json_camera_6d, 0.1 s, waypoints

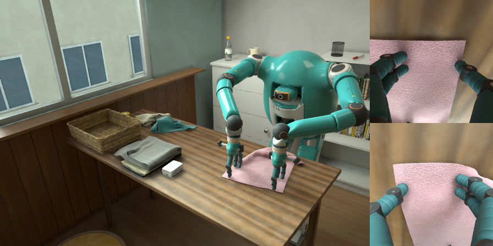R 229 216 1404, 5 92 39, 52 -36 78, 73, tips 0 -46 146, 12 45 147, -12 45 147. L 401 251 1300, 5 92 39, -51 36 -78, 73, tips 0 46 146, 12 -45 146, -12 -45 147. Base. Camera 1557, -6 -91 -40
{"right": {"position": [0.229, 0.216, 1.404], "rotation": [-0.855, -0.161, 0.493, 0.516, -0.363, 0.776], "gripper": 0.073, "thumb": [0.000, -0.046, 0.146], "index": [0.012, 0.045, 0.147], "middle": [-0.012, 0.045, 0.147]}, "left": {"position": [0.401, 0.251, 1.300], "rotation": [0.857, 0.162, -0.488, -0.512, 0.361, -0.779], "gripper": 0.073, "thumb": [0.000, 0.046, 0.146], "index": [0.012, -0.045, 0.146], "middle": [-0.012, -0.045, 0.147]}, "base": [0.000, 0.000, 0.000]}

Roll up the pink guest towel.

{"right": {"position": [0.229, 0.220, 1.406], "rotation": [-0.855, -0.161, 0.493, 0.516, -0.363, 0.776], "gripper": 0.074, "thumb": [0.000, -0.046, 0.146], "index": [0.012, 0.044, 0.147], "middle": [-0.012, 0.045, 0.147]}, "left": {"position": [0.401, 0.255, 1.301], "rotation": [0.857, 0.162, -0.488, -0.512, 0.361, -0.779], "gripper": 0.073, "thumb": [0.000, 0.046, 0.146], "index": [0.012, -0.044, 0.146], "middle": [-0.012, -0.045, 0.147]}, "base": [0.000, 0.000, 0.000]}
